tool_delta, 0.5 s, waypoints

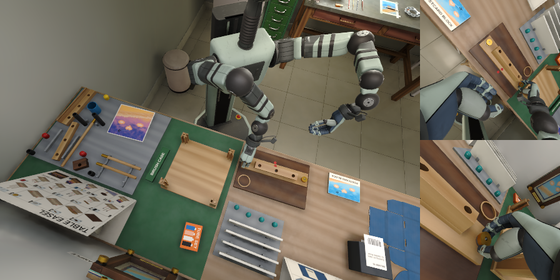R 207 919 312, 0 100 0, -41 0 -91, 19, tips 10 23 104, 21 55 105, 6 54 105, -8 34 50. L 449 718 391, -96 27 -2, -26 -91 32, 20, tips 12 -23 105, 18 -55 105, 4 -55 105, -10 -56 102. Base. Camera 962, 3 91 42, 100 -3 0

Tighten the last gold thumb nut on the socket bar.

R500500500500500495485t508513497i499495498m500496498r500501498 L500501501500500500499t500500500i500500500m500501500r500500500 B500500500
